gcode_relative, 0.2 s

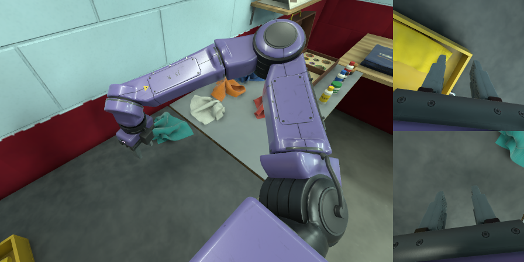R 474 -161 173, 12 -3 -99, 31 -95 7, 43. L 532 292 160, 17 -5 -98, 31 -94 11, 42. Base. Head -43 49. Camera 107 -53 645, 48 -45 -75, -68 -73 0

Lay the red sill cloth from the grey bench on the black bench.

T1 G91 G1 X-6.0 Y-43.9 Z2.7 A-1.5 B0.8 C7.6 S42.6
T2 G91 G1 X-12.1 Y-7.9 Z2.1 A-0.2 B0.9 C5.9 S41.7
